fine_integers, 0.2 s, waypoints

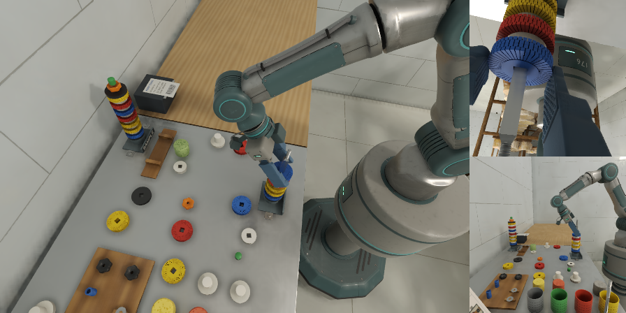R 398 210 170, -55 -19 -81, 20 -97 9, 56. Camera 384 591 714, 21 -51 -83, -90 -44 4
39824,20975,17011,28477,2522,-8870,5563

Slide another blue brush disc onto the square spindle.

39838,20967,17078,28480,2518,-8870,7176
